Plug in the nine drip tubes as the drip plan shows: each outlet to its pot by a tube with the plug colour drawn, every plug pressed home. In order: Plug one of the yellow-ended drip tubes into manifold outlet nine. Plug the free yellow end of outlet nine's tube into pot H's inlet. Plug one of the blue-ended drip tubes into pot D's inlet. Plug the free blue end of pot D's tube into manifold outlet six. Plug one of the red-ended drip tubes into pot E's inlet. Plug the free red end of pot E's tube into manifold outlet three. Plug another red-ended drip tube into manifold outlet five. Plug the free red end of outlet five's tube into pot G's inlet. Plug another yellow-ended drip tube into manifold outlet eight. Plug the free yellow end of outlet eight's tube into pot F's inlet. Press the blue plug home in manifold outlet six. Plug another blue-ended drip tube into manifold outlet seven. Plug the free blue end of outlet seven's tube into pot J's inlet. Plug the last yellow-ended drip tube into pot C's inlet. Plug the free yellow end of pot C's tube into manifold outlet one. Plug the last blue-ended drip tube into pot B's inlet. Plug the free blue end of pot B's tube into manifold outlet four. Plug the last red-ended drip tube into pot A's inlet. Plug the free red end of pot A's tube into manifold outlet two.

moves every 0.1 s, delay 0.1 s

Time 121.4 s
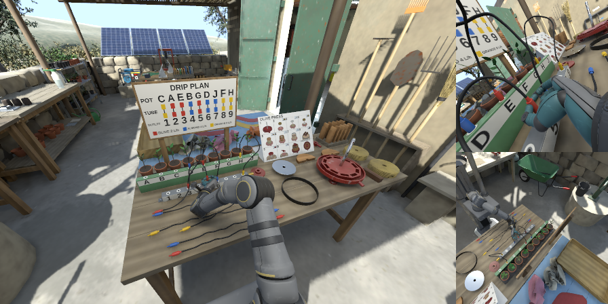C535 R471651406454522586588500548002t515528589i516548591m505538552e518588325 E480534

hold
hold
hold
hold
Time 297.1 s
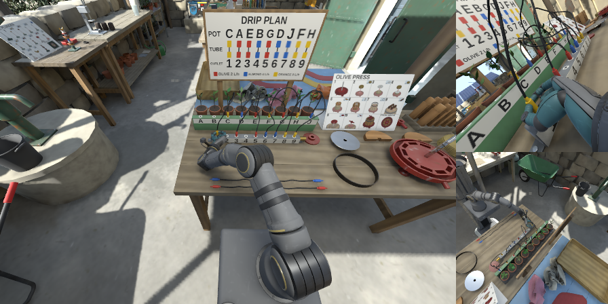C550 R484655408467512594594502533001t515529590i515548591m506538552e517598317 E501550

R500507499
R501508499
R500509500
R500510500
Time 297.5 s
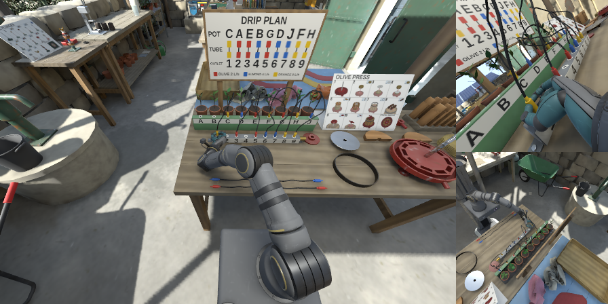C550 R484655408467512594594502533001t516529590i515548591m506538552e517599317 E501550

R500510500
R500510500
R500511500
hold
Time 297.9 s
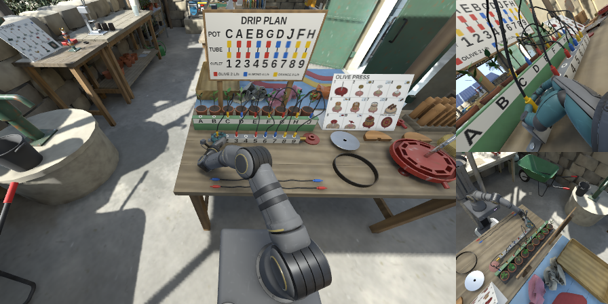C550 R483657408467512594594501533001t516529589i515548591m506538552e517600318 E501550

R500511500t500515492i503486490
hold
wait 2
R501508500t500509496i502491495
R501507500t500502499i500498499
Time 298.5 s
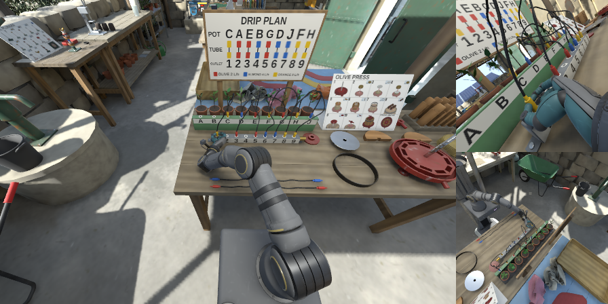C550 R486651409467512594595501533001t517529589i516548591m505538552e519595319 E501550

R501505500t500499500i499501500
R501503500499500501500t499499500
R502502497t499498500i499502500
R503501491499499500500t499498500i499502500
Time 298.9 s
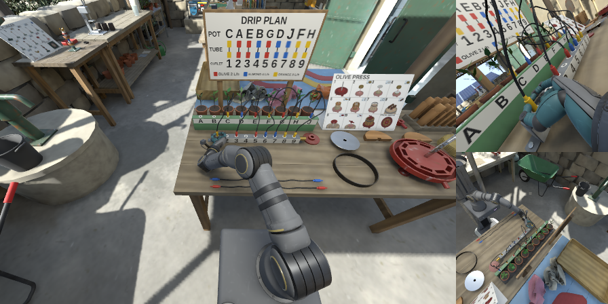C550 R483657408467513594594501533004t518527590i516549592m505538552e517600318 E501550

R502494481497496497500t498494500i499507499m500499502
R500484471494493493500t498495501i498506500m500499505
R497471462489488487500t498498501m500499509
R495462457485484480500m500499507
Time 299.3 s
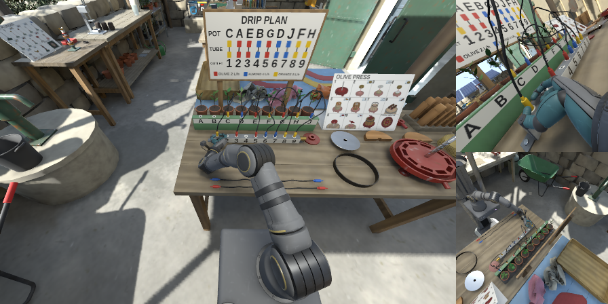C550 R484656403464517592593499536011t516522590i515555591m505537554e518595316 E501550

R498463454482481475500m500500505
R502469453481481472500
R506476453481481471500
R508481453481481471500
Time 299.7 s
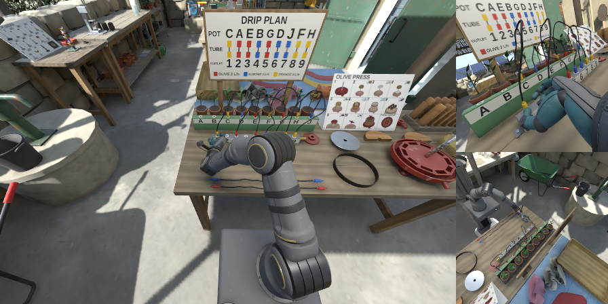C550 R482646389455540580584487553011t515522591i514556592m505536562e524575306 E501550

R509485452482480471500
R510489452483479471500
R510495453484478473500
R510503454484478474500
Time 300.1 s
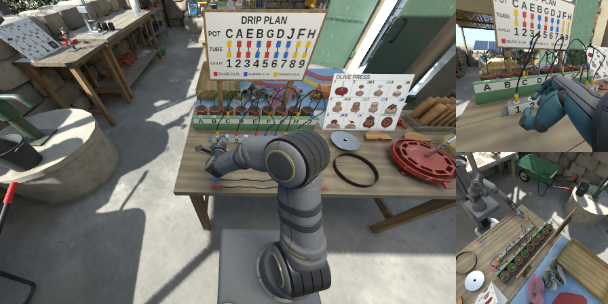C550 R484642374458568560564475573011t515522591i514557592m505536562e529561290 E501550

R509511455483477476500
R509518455482476477500
R509523457481475479500
R509528458480475482500
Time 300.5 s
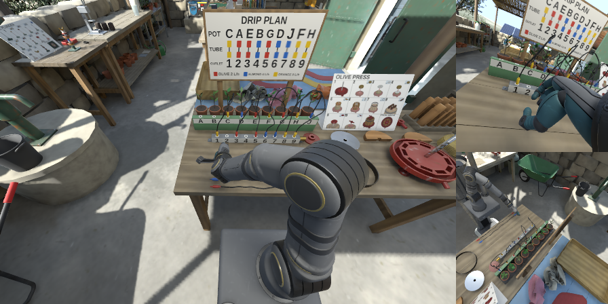C550 R487644359467587538538476589011t515522591i514557592m505536562e532555277 E501550

R508533464480477486500
R506536470481481489500
R505532478485486493500
R503525485489490496500
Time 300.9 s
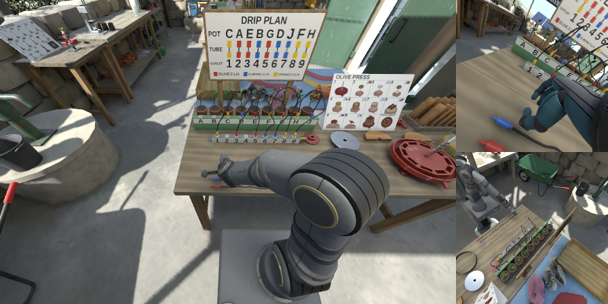C550 R490654346477597511511491599011t515522591i514557592m505536562e533554273 E501550

R503516491
hold
hold
R501501500499500500500
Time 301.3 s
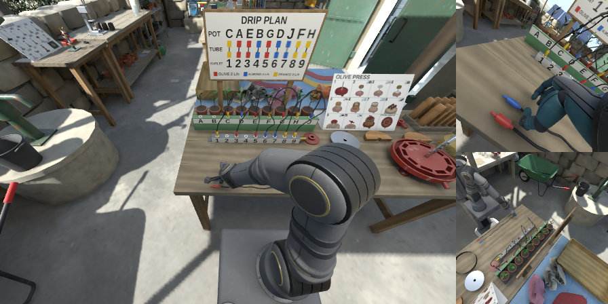C550 R491661342480598501502500600011t515522591i514557592m505536562e533555276 E501550

hold
hold
hold
hold
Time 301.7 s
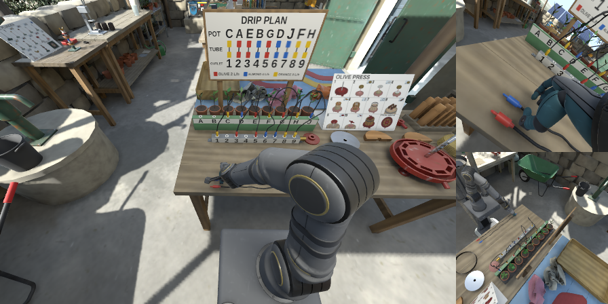C550 R491661342480598500502501600011t515522591i514557592m505536562e533555276 E501550

R495504503
R490509504
R487514505501499501500
R487516505
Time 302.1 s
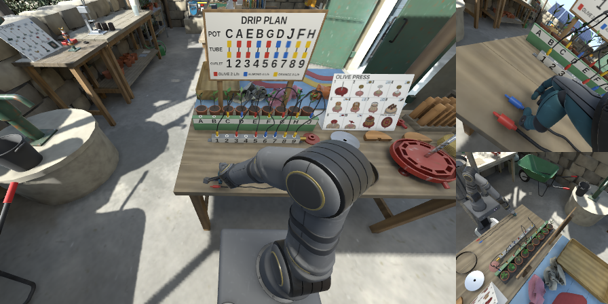C550 R489663343480598500502501600011t515522591i514557592m505536562e532555278 E501550

R490515504e499509523
R493513504e500509520
R497510505
R499507505
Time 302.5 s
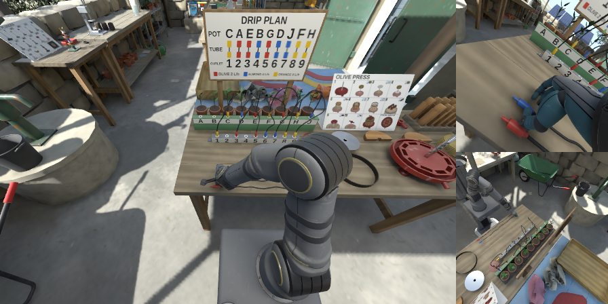C550 R486667344479598500501500600011t515522591i514557592m505536562e532558285 E501550

R500505504
R500504502
R501503501
hold
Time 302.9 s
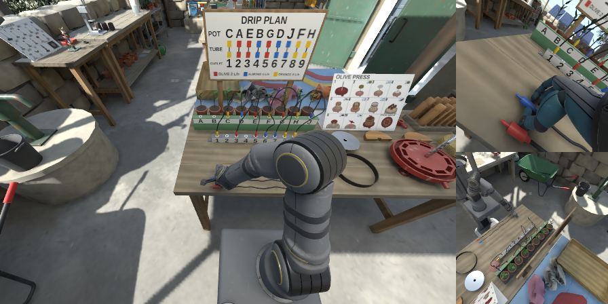C550 R486669345479598500501500600011t515522590i514557592m505536562e532560288 E501550

hold
hold
Rt500502500i500497500
Rt500505500i501495500
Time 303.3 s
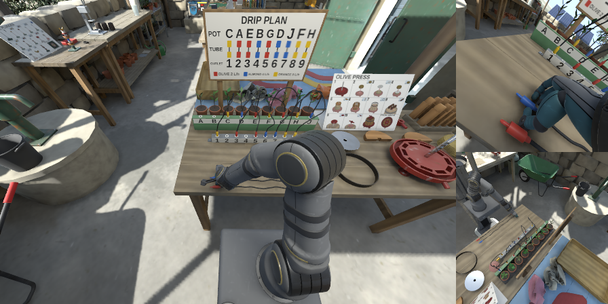C550 R486669345479598500501500600011t515523590i514556592m505536562e532560289 E501550

R500501500
Ri501495500
Ri500495500
Ri500495500
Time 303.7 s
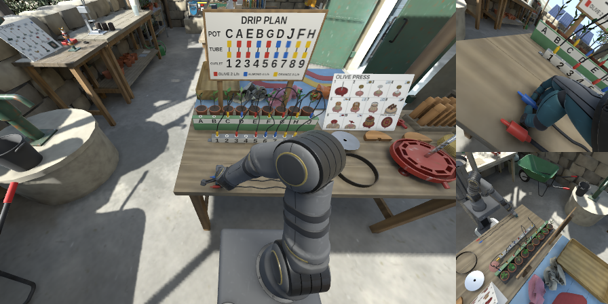C550 R486670345479598500501500600004t515527590i515551592m505536562e532560289 E501550

Rt500500499i500498499
Rt501506497i502493496m500500498
Rt502513493i503488492m500500497
Rt502514493i503487492
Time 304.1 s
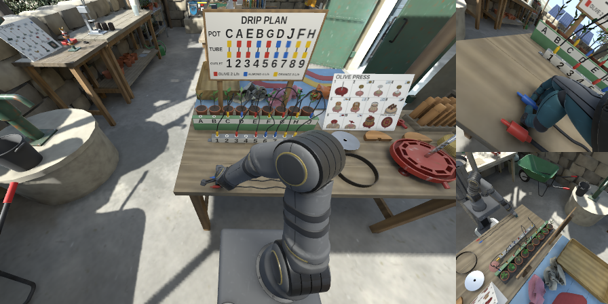C550 R486670345479598500501500600003t515527589i516548591m505536561e532560289 E501550

R501499501t501512495i502489495m500500497
R501494501502498498500t500506498i501494498m500500497
R500487501504496496500
R499475502509491493500t501506498m500500497
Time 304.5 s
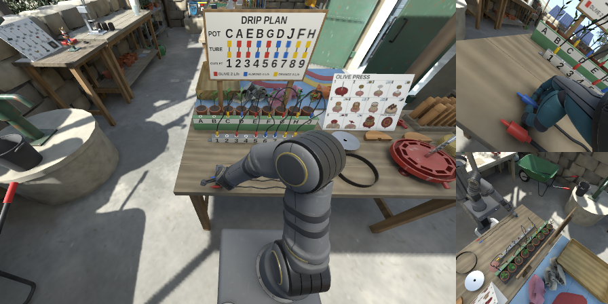C550 R486669345480598501500499600002t515528589i515548591m505537557e532560289 E501550

R498464505513487489500
R496457513517484486500
R494455522518482483500m500500498
R492455533519482481500
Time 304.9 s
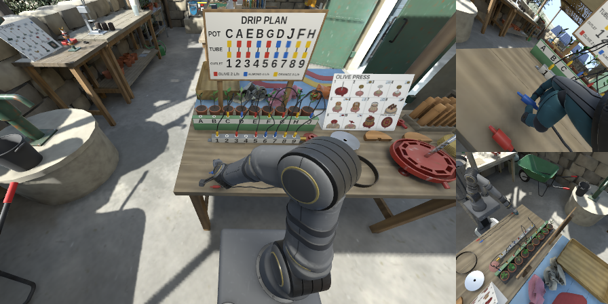C550 R485659347491599513486486598002t515528590i515548591m505537555e531556281 E501550

R490456540519482479500
R490457544518483477500t501507497i502493496m500501499
R489459545518484476500t501509496i502491495
R490463546517486476500t501511495i502490494
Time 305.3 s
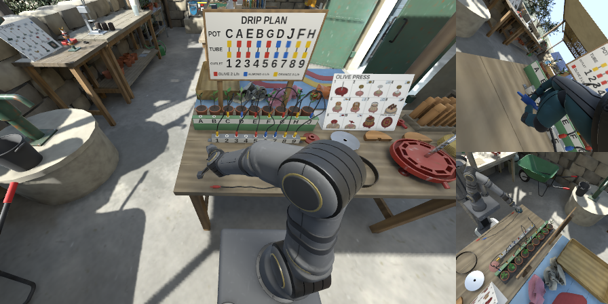C550 R483645360508594532463473589002t515528590i516548591m505537553e531556278 E501550

R489468546516487475500t501512494i501488493
R490476546514488473500t502514493i502487492
R489483547513489471500t502515492i501486490
R489489547512489469500
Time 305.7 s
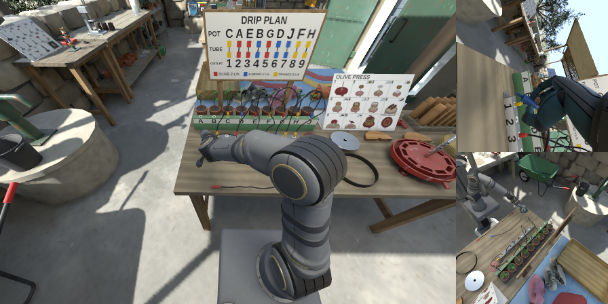C550 R480635375527583549443472578001t514529589i516547591m505538553e528558283 E501550

R489493546512490468500i503486491
R490495545512491467500t503514493
R491496544512491467500
R493498544513493470500
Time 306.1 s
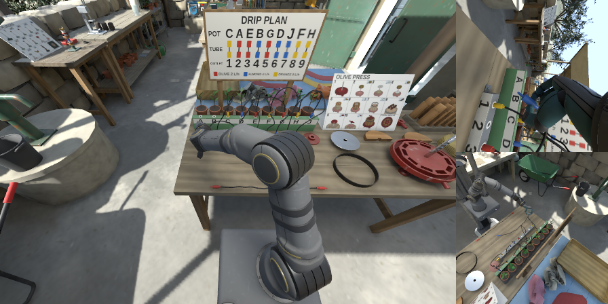C550 R477632389547563562428486568001t514529589i516547591m505538553e523564293 E501550

R497500546513494473500
R502503549513497479500
R506505552513499483500
R508507554513500487500
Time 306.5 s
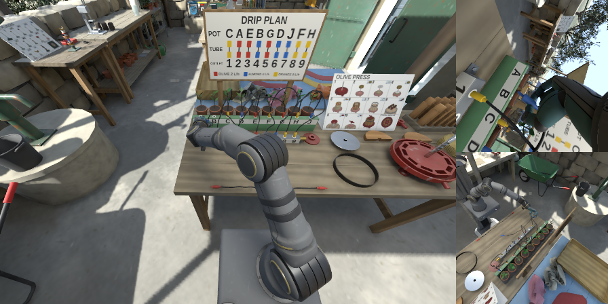C550 R476632404558540572423498563001t515529589i516547591m505538553e516573301 E501550

R509508555513500489500
R510508555512500490500
R511508552511500490500
R509506542509500492500
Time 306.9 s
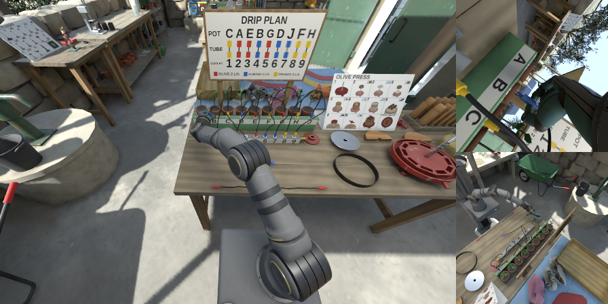C550 R479633421562523575423500564001t515529589i516547591m505538553e512587309 E501550

R507504531507500494500
R505502518505500497500
R503501509
Rt501510496i502489494
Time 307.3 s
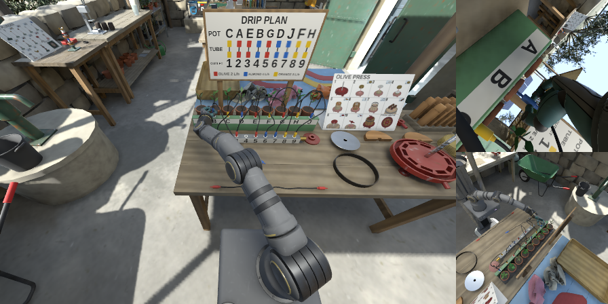C550 R480634431564513576423500564001t515529589i516547591m505538553e510601314 E501550

Rt501506498i501494496m500501499
Ri501494497
Rt501506498
hold
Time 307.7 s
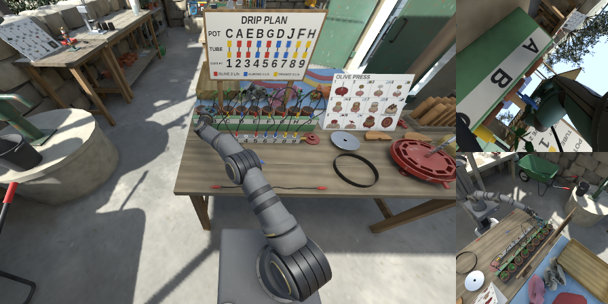C550 R481635431564512576423500564002t515528590i515548591m505538552e510602315 E501550

hold
hold
R502499500
hold
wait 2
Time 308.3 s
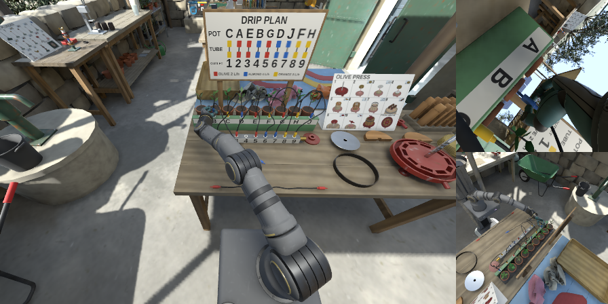C550 R481635431564512576423500564003t515528590i515548591m505539552e510602315 E501550

hold
R501500499497500500500
R501501499492500501500
R501503500489500501500
R501504500
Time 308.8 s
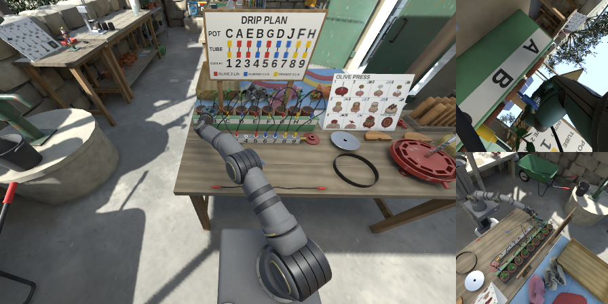C550 R481635431564516576423502564003t515528590i515548591m505539552e510602315 E501550

R501505500
R501506500
R501506500
R501506500
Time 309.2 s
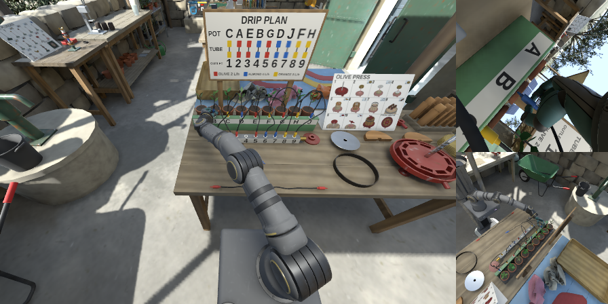C550 R481637431563520575423506564003t515528590i515548591m505539552e511602315 E501550

R501506500
R501506500
R501505500
Rt500507497i501492495m500499501
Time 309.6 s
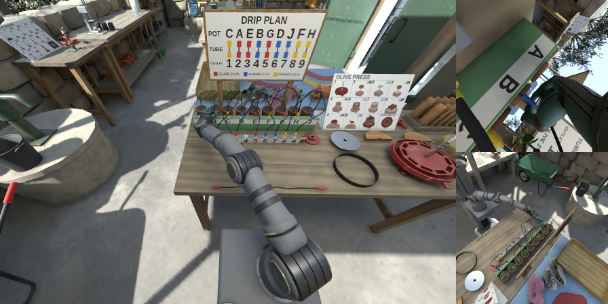C550 R481639431563520575423505564003t515528590i515548591m505539552e511603316 E501550

Rt501509496i502491494
R501501500t501510495i502489493
Rt502512495i503488493
Rt502513494i502487492
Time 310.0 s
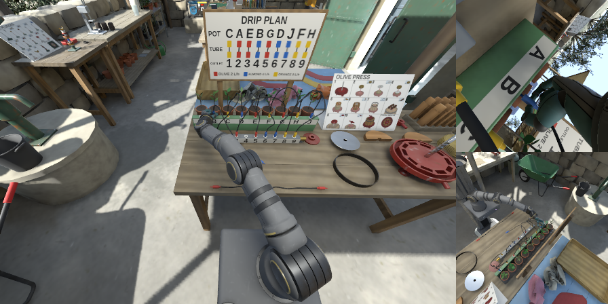C550 R481639431563520575423505564002t515528589i517548591m505538553e510604316 E501550

Rt501514493i501485490
hold
Rt502514493i503486491
hold
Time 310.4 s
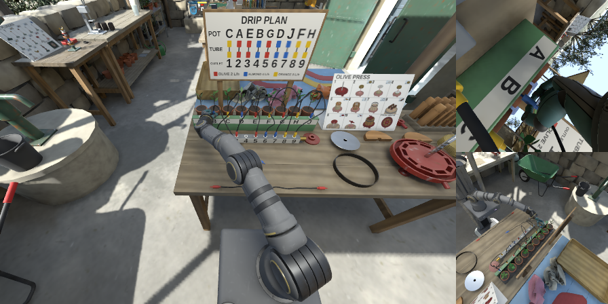C550 R481639431563520575423505564001t515529589i516548591m505538553e510604316 E501550

hold
R501501500
R501502500
R501503500
R501505500
R501506500
R501507500
R501508500
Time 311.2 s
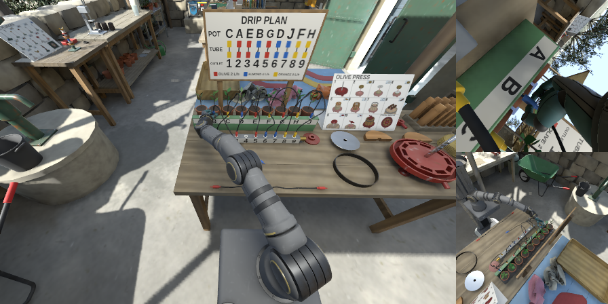C550 R481640431563520575423505564001t515529589i516548591m505538553e510604316 E501550

R501509500
R501510500
R501511500
R501509500
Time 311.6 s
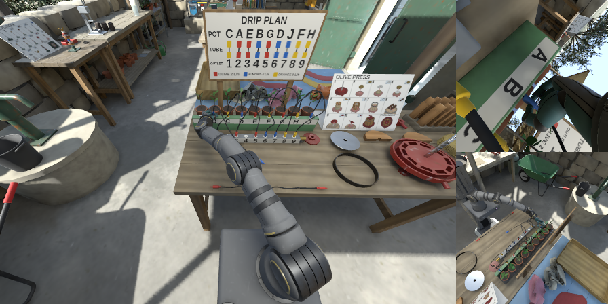C550 R481641432563520575423505564001t514529589i515548591m505538553e510605316 E501550

hold
hold
R501507500t503512494i503487492
R501505500t501505498i501494497
R501504500t500499500i500499500
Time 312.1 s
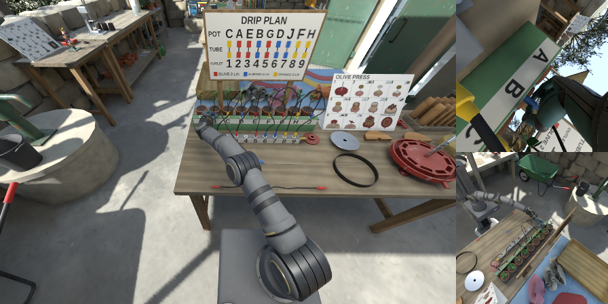C550 R481642432563520575423505564001t514529589i515548591m505538553e510605316 E501550

R500503499t500499500i500501500
R499501497t501498500i500501500
R496497492t501498500i500502499
R491495480498498500500t500496500i499504499
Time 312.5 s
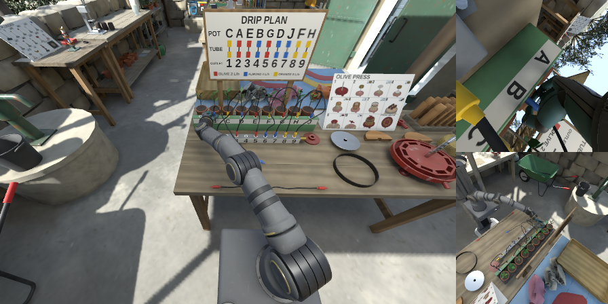C550 R481642431563521575423506564005t513526590i515550592m505538553e510605316 E501550

R488493465496496500500t500495500i499507499m500499504
R487490448492493500500t500498500i499506500m500500505e510439480
R489489435489491500500t501499501i500503501m500500506
R490487425487490500500m500500505
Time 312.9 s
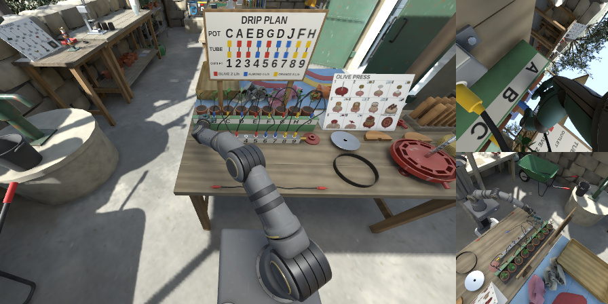C550 R477641420560524576420509560012t513522590i514557591m505537557e511594312 E501550

R491487420486490500500m500500504
R493488421485491501500m500500503
R500489426485494503500m500500502
R514492439484500509500
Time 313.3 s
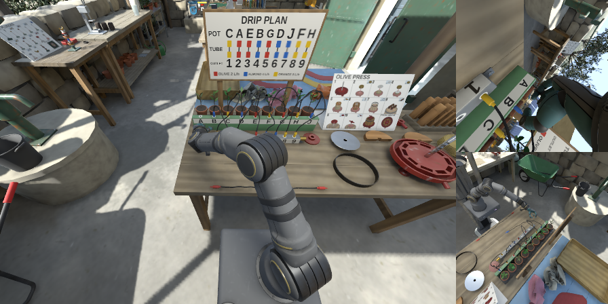C550 R473637397551535578414516549012t514522591i515556592m505537561e516573301 E501550

R530495452484508516500
R546499467485516523500
R556501477486522528500
R562503483487526530500
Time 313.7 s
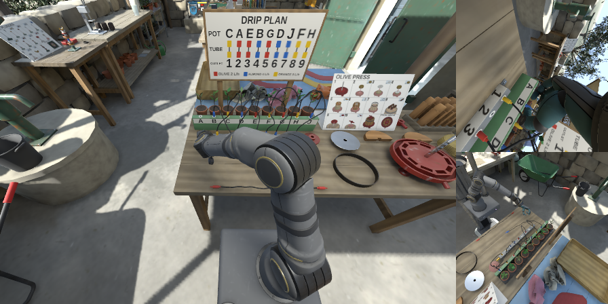C550 R482636382549555568416509553012t514522591i515556592m505537562e524562290 E501550

R564504485488529530500
R563505486490530529500
R561507487491530528500
R558510488492530527500
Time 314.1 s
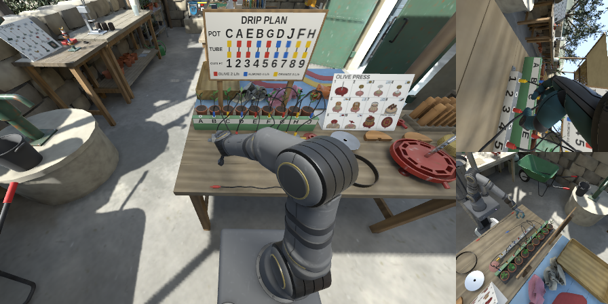C550 R501638376544577545435493576012t514522591i515556592m505537562e531557282 E501550

R555513489492530526500
R552514489493530525500
R550515489493530525500
R549516489494530525500
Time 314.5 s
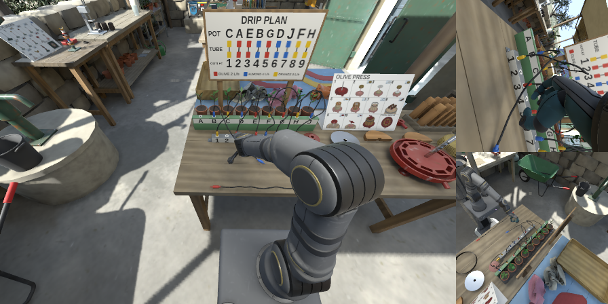C550 R517643372531591526465485593012t514522591i515556592m505537562e535555278 E501550

R548517490494531525500
R547518490495531524500
R546520490495531524500
R542524491495530524500
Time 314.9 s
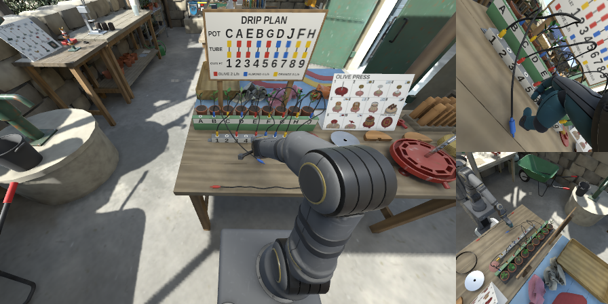C550 R531648368512598513501487599012t514522591i515556592m505537562e537555277 E501550

R539527492494528523500
R531526493495523519500
R523520495496518515500
R514513497
